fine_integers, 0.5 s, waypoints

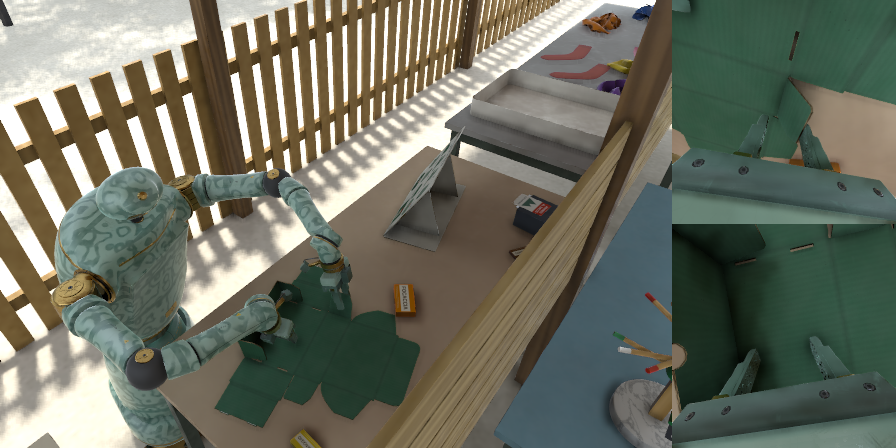R 581 -22 17, 0 38 -92, 100 0 0, 70. L 718 127 61, 26 -10 -96, 1 99 -10, 43. Base. Camera 1064 -775 1178, -28 71 -65, 94 35 -3
58085,-2226,1744,-20107,-20047,-3989,6988,71773,12729,6103,4,28739,-1511,4310,0,0,0

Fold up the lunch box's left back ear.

57941,-1956,101,-20031,-20092,-3858,7006,71802,5215,3755,-23,28778,-1570,4295,-2,-4,1
